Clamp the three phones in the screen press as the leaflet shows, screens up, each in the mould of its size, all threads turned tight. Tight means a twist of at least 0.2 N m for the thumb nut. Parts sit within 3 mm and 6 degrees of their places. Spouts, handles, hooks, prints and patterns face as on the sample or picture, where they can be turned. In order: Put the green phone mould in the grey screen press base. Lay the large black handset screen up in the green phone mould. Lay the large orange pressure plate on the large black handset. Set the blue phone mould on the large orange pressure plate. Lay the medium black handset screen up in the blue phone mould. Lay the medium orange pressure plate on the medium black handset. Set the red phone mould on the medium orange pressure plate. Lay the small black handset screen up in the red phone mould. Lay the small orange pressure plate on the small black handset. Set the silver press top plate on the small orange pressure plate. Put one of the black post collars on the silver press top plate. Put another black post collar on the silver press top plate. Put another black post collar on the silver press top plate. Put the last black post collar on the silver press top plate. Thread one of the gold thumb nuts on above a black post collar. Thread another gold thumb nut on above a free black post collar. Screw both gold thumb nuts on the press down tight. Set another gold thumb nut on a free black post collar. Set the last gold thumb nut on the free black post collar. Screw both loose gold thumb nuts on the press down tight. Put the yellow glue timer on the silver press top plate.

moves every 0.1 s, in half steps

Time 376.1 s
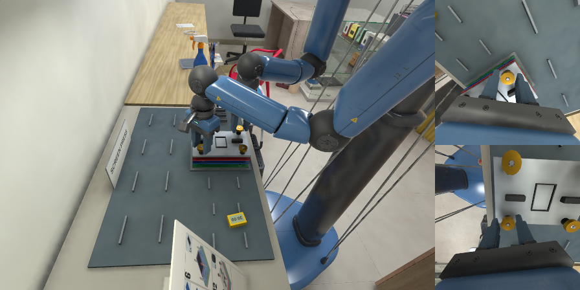C542 R526622407500600500408500461036e591577452 L494622380500600500417500556035e567574350

R500500500500390500500 L500500500500390500500
R500498500500390500500 L500498500500390500500
R500498500500390500500 L500498500500390500500
R500500500500390500500 L500500500500390500500
R500500500500390500500 L500500500500390500500
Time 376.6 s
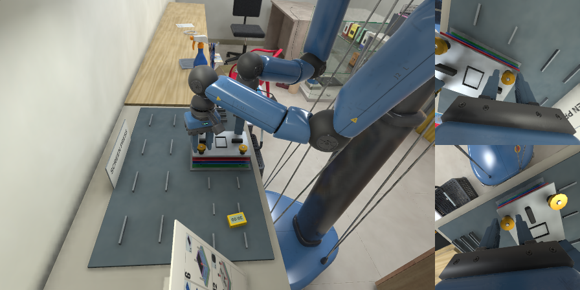C542 R526622407500600500489500401036e591578452 L494622380500600500410500455035e567574350

R500500500500390500500 L500500500500390500500
R500500500500390500500 L501500498500390500500
R500500500500390500500 L501500498500390500500
R500498500500390500500 L502498501500390500500
R502498501500390500500 L502498501500390500500
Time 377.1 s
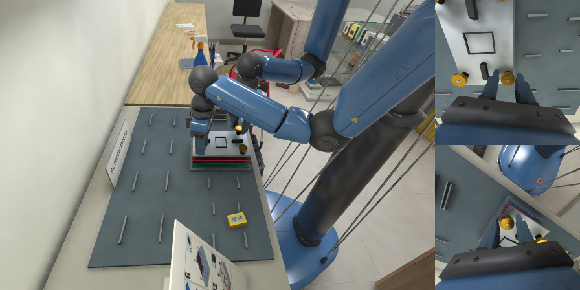C542 R526622407500600500581500442036e591578452 L494622380500600500495500400035e568574350

R500500500500390500500 L500500500500390500500
R500500500500390500500 L500500500500390500500
R500500500500390500500 L500500500500390500500
R500500500499390502500 L500500500500390500500
R500500500499390502500 L500500500500390500500
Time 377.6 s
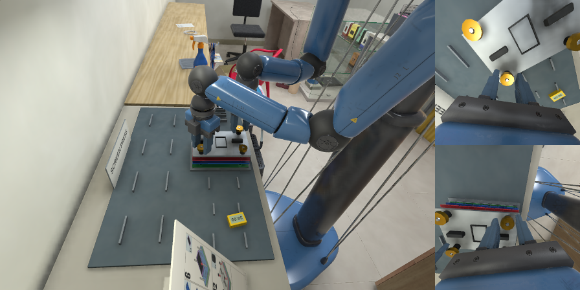C542 R526622407500600499591500542036e591578452 L494622380500600500585500447035e567574350

R502498501502390501500 L500498500500390500500
R500498500502392501500 L500498500500392500500
R500500500500392500500 L500500500500392500500
R500500500500390500500 L500500500500390500500
R500500500500414500500 L500500500500414500500
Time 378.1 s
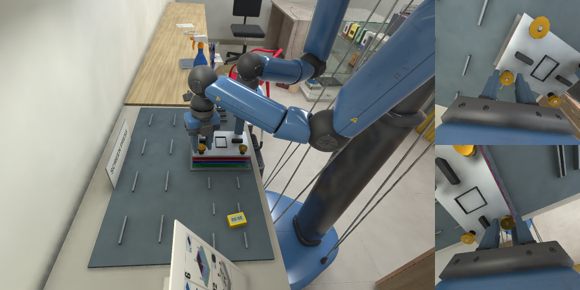C542 R526622407500600500511500599036e591578452 L494622380500600500589500545035e567574350

R500500500500460500500 L500500500500460500500
hold
hold
R501500498500500500480 L500498500499500502480
hold
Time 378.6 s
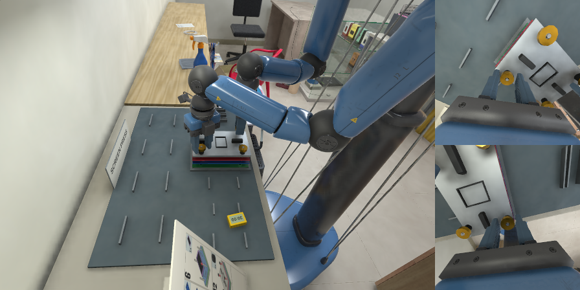C542 R526622407500600500501500600036e591578452 L494622380500600500584500554035e567574350

R500498500 L502500501
hold
hold
hold
R501500498498508499500 L502500501501508498500
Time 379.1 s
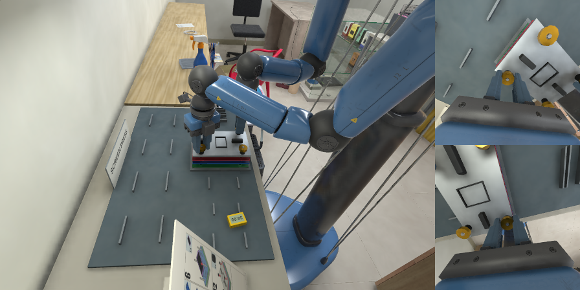C542 R526622407500600500502500600026e591578452 L494622380500600500585501553025e568574350

R501500498498548499500 L502500501501548498500
R500500500500588500500 L502500501501590498500
R500500500500606500500 L502500501501606498500
R500500500500610500500 L502500501501610498500
R502500501499610502500 L502500501501610498500
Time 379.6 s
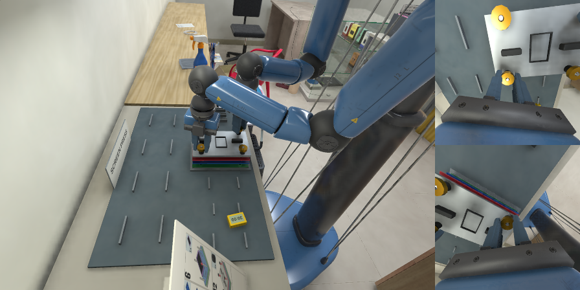C542 R526622407500600500571500571026e591578452 L494622380499600500598501479025e568574350

R502500501499610502500 L502500501500610500500
R502500501500610500500 L502500501498610499500
R502500501500610500500 L502500501498610499500
R502500501500610500500 L502500501498610499500
R502500501500610500500 L502500501498610499500
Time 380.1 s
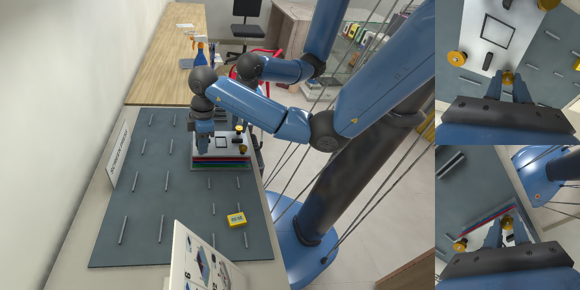C542 R526622407500600500593500463026e591578452 L494622380500600500519500402025e568574350

R502500501500610500500 L502500501498610499500
R503500499500610500500 L502500501500610500500
R503500499500610500500 L502500501500610500500
R503500499500610500500 L502500501500610500500
R502500501500610500500 L502500501499610502500
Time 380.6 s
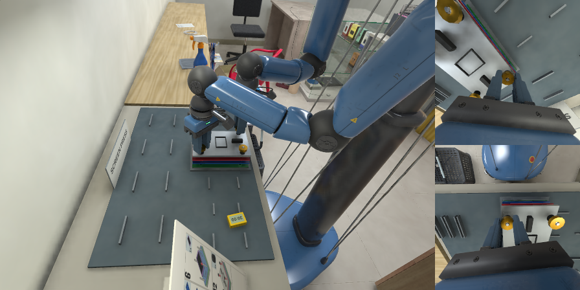C542 R526622407500600500513500401026e591577452 L494622380500600500424500435025e567574350

R502500501500610500500 L502500501499610502500
R503500499500610500500 L502500501500610500500
R503500499500608500500 L502500501500610500500
R503500499500608500500 L502500501499610502500
R503500499500610500500 L502500501500610500500
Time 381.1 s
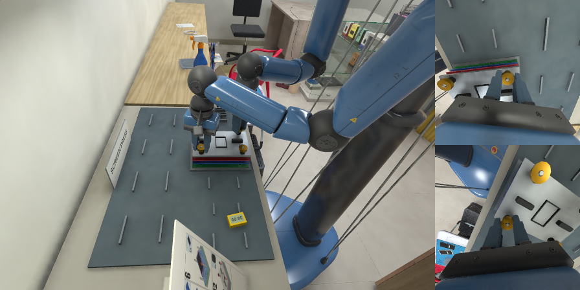C542 R526622407500600500421500439026e591577452 L494622380501600500406501534025e567574350

R503500499500610500500 L504500502500610500500
R503500499500610500500 L504500502502610501500
R503500499500610500500 L504500502502610501500
R503500499500610500500 L504500502502610501500
R503500499500610500500 L504500502502610501500
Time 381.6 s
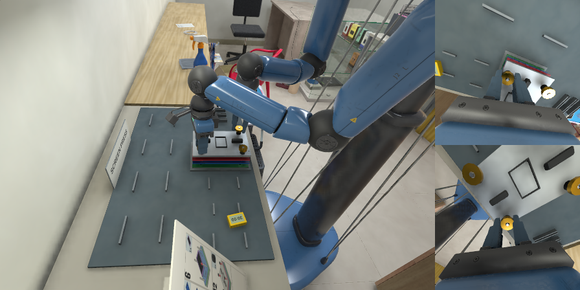C542 R526622407500600500408500540026e591577452 L494622380500600499484501599025e567574350

R501500498500602500500 L504500502502602501500
R501500498498564499500 L504500502502562501500
L504500502500522500500
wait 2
L502498501500500500500
hold
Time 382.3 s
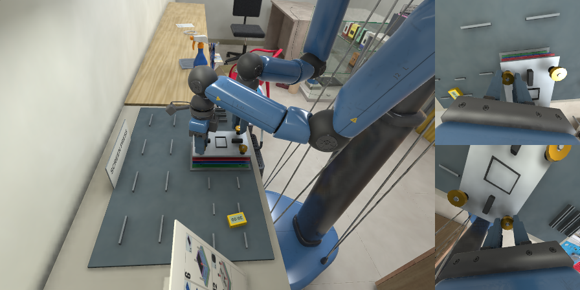C542 R526622407500600500430500572026e591578452 L494622380500600499523501597025e567574350

hold
hold
L500500500500500500500
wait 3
R503500499500500500510 L500500500500500500510
hold
hold
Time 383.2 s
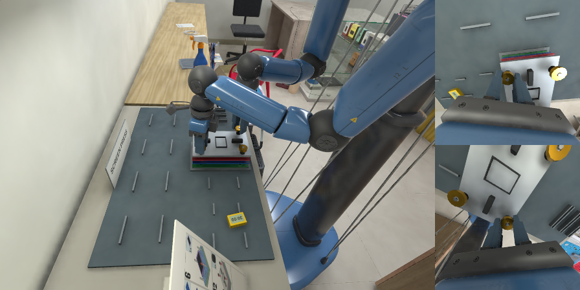C542 R526622407500600500430500572026e591577452 L494622380500600499524501597027e567574350

hold
R500500500
hold
L502498501500498500500
R500500500500474500500 L502500501500470500500
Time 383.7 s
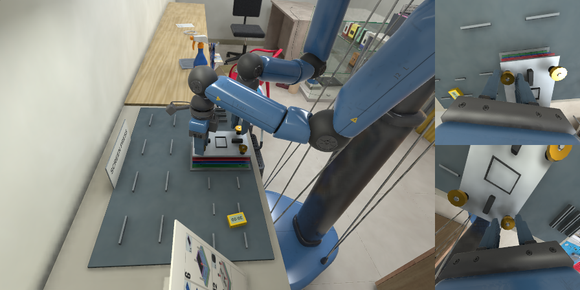C542 R526622407500600500430500571036e591578452 L494622380500600499523501597035e567574350

R500500500500432500500 L502500501502430501500
R500500500500404500500 L502500501502404501500
R500498500500394500500 L500500500500394500500
R502498501500392500500 L500500500500392500500
R500500500500392500500 L500500500500392500500
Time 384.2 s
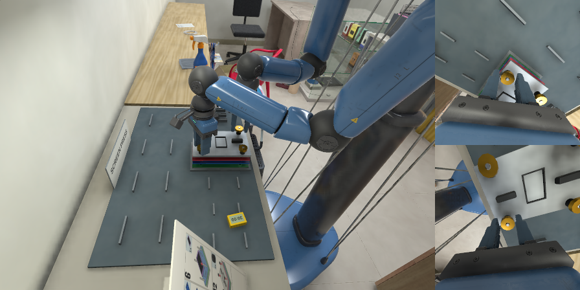C542 R526622407500600500400500493036e591577452 L494622380500600500440500580035e568574350

R500500500500390500500 L500500500500390500500
R500500500500390500500 L500498500500390500500
R500500500500390500500 L500498500500390500500
R500500500500390500500 L500500500500390500500
R500500500500390500500 L500500500500390500500
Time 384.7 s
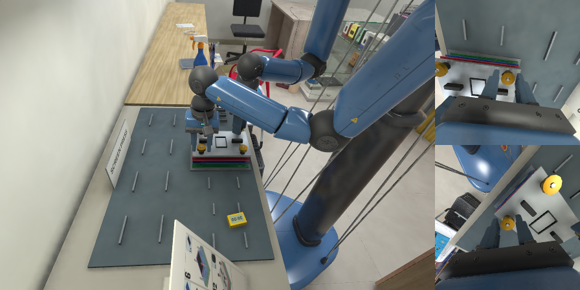C542 R526622407500600500457500410036e591577452 L494622380500600500401500487035e568574350

R500500500500390500500 L500500500500390500500
R500498500500392500500 L502500501500390500500
R500498500502390501500 L502500501500390500500
R500500500502390501500 L500500500500392500500
R503500499500390500500 L500500500500392500500
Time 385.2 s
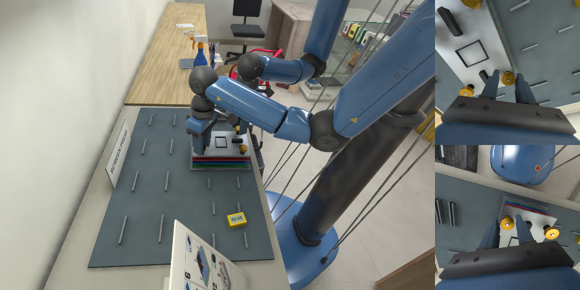C542 R526622407500600500557500418036e591577452 L494622380500600499462500408035e567574350

R500500500500390500500 L500498500502390501500
R500500500500390500500 L500498500502390501500
R500500500500390500500 L501500498500390500500
R500498500500390500500 L500500500500390500500
R500498500500392500500 L500500500500390500500
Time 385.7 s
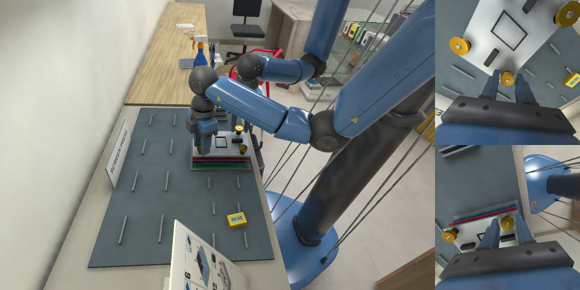C542 R526622407500600500600500510036e591578452 L494622380500600500562500421035e568574350

R500500500500390500500 L500500500500390500500
R500500500500390500500 L500500500500390500500
R500500500500390500500 L500498500500390500500
R500500500499390502500 L500498500500390500500
R500500500499390502500 L500500500500390500500
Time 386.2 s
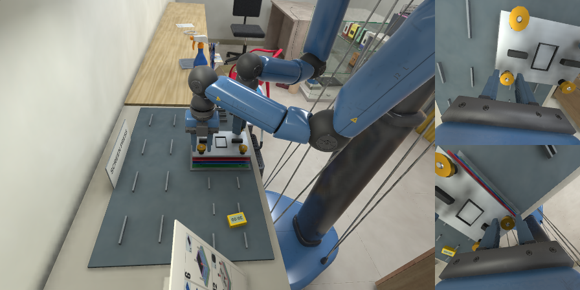C542 R526622407500600500541500591036e591578452 L494622380500600500599500515035e567574350

R502498501500412500500 L502500501500412500500
R502498501500456500500 L500500500500456500500
hold
R500500500
hold
R500500500500500500480 L502500501500500500480
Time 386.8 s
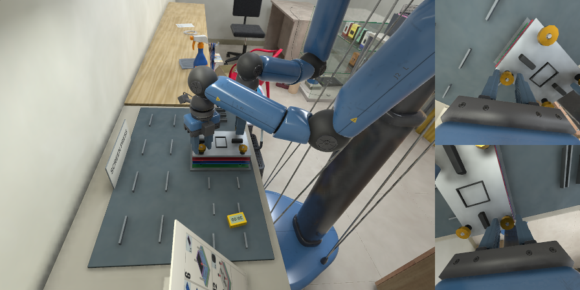C542 R526622407500600500501500600036e591577452 L494622380500600500585500553035e567574350

hold
hold
L502498501
hold
hold
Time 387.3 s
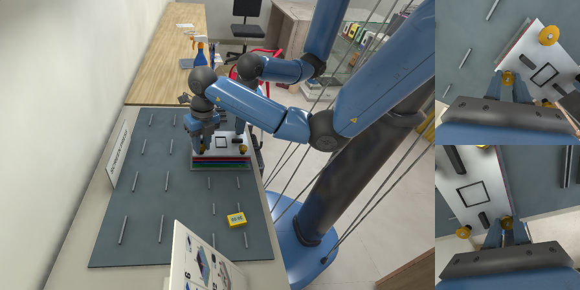C542 R526622407500600500501500600026e591577452 L494622380500600500584500554025e567574350

R500500500500522500500 L502498501500522500500
R500500500500566500500 L502498501500566500500
R500500500500598500500 L502498501500598500500
R500500500500608500500 L502498501500610500500
R500500500500610500500 L502498501500612500500
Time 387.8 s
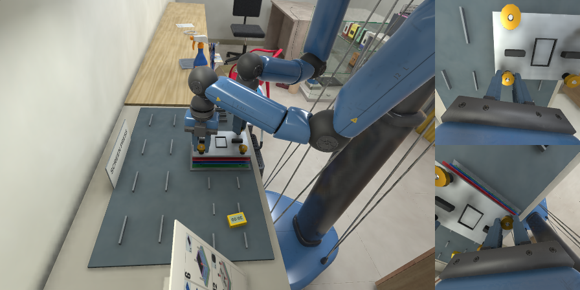C542 R526622407500600500561500579026e591577452 L494622380500600500600500492025e567574350

R500500500500610500500 L502498501500610500500
R502500501500610500500 L502498501500610500500
R502500501500610500500 L502498501500612500500
R502500501500610500500 L502498501500612500500
R502500501500610500500 L502498501500610500500
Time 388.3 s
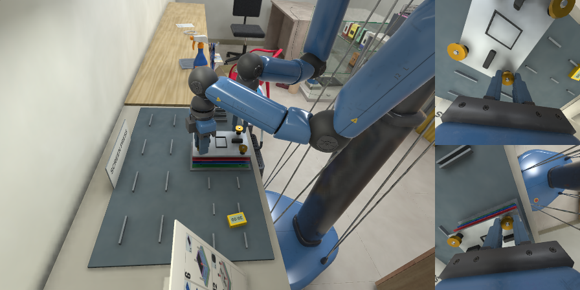C542 R526622407500600500597500476026e591577452 L494622380500600500533500406025e568574350

R502500501500612500500 L502498501500612500500
R502500501500612500500 L502498501500614500500
R502500501498598499500 L502498501500600500500
R502500501498570499500 L502498501500570500500
R503500499500550500500 L502498501500548500500
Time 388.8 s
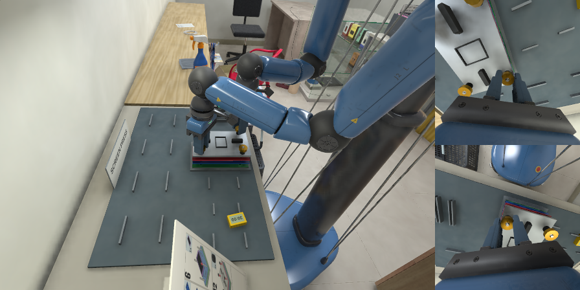C542 R526622407500600500548500412026e591577452 L494622380500600500452500412025e568574350

R503500499500542500500 L502498501500542500500
R503500499500540500500 L502498501500540500500
R503500499500540500500 L502498501500540500500
R503500499498540499500 L502498501500540500500
R503500499498540499500 L502498501500540500500
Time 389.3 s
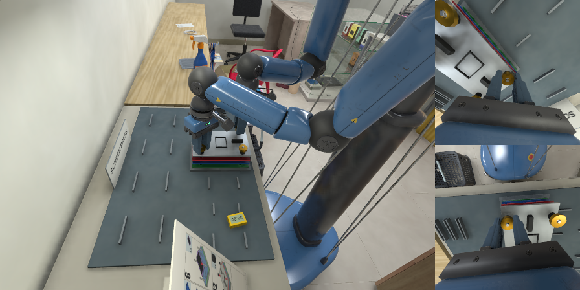C542 R526622407500600500515500401026e591577452 L494622380500600500425500434025e568574350

R503500499500540500500 L502498501500540500500
R503500499500540500500 L502498501500542500500
R503500499498540499500 L502498501500542500500
R503500499498540499500 L502498501500540500500
R503500499500542500500 L502498501500540500500
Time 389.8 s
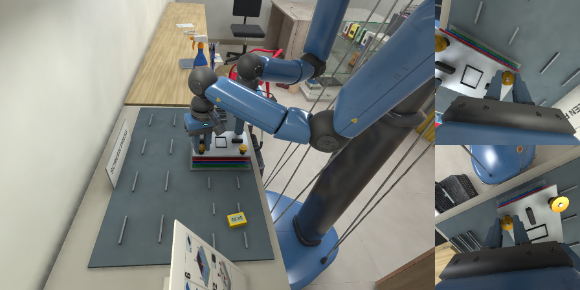C542 R526622407500600500484500401026e591577452 L494622380500600500408500461025e568574350

R503500499500542500500 L502498501500540500500
R503500499498540499500 L502498501500540500500
R503500499498540499500 L502498501500542500500
R503500499498540499500 L502498501500542500500
R503500499500540500500 L502500501500540500500
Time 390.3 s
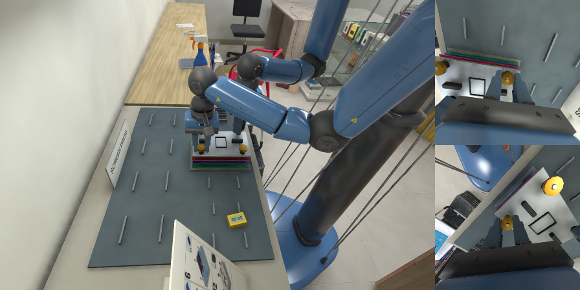C542 R526622407500600500451500413026e591577452 L494622380500600500400500495025e568574350

R503500499500556500500 L502500501500556500500
R503500499498586499500 L502500501500586500500
R503500499498592499500 L504500502500592500500
R503500499498570499500 L504500502500570500500
R503500499498550499500 L504500502500550500500
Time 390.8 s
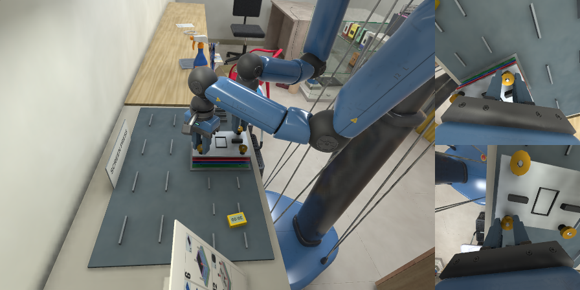C542 R526622407500600500407500462026e591577452 L494622380500600500418500557026e568574350

R502498501500498500500 L502498501500498500500
hold
hold
hold
hold
R502500501500542500500 L501498498500544500500
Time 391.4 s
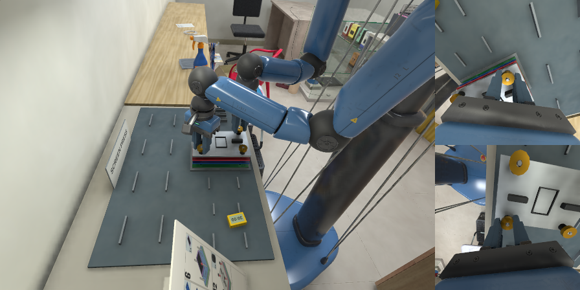C542 R526622407500600500407500463026e591578452 L494622380500600500418500558026e568574350

R502500501500590500500 L501498498500592500500
R502500501500612500500 L502500501500614500500
R502500501500612500500 L502500501500610500500
R502500501500572500500 L502500501500572500500
R502500501500528500500
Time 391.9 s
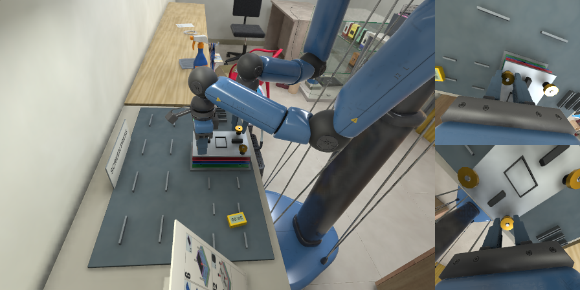C542 R526622407500600500408500539027e591577452 L494622380500600500483500598026e567574350

hold
hold
R500500500500502500510 L500500500500506500510
hold
hold
hold
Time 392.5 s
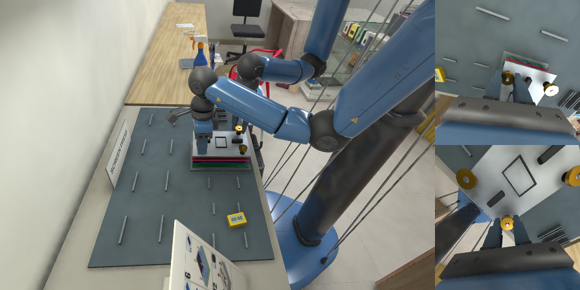C542 R526622407500600500409500541030e591577452 L494622380500600500483500599034e567574350

hold
hold
R500498500500492500500 L500498500500494500500
R501498498500456500500 L500498500500456500500
R501498498500418500500 L500500500500418500500
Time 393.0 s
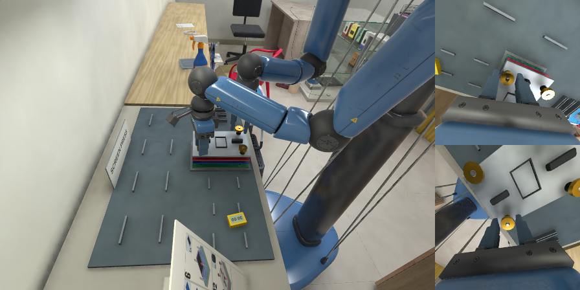C542 R526622407500600500404500527036e591577452 L494622380500600500471500596036e567574350

R500500500500402500500 L500500500500402500500
R500500500500400500500 L500500500500400500500
R500500500500398500500 L502498501500398500500
R500500500500398500500 L503500499500398500500
R502500501500398500500 L501500498500398500500
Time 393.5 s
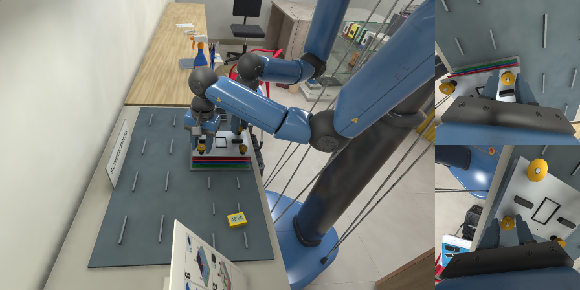C542 R526622407500600500429500429036e591577452 L494623380500600500402500521036e568574350

R502500501500404500500 L500500500500404500500
R500498500500442500500 L500498500500442500500
R500498500502480501500 L500498500500482500500
hold
R500500500 L500500500500500500500
hold
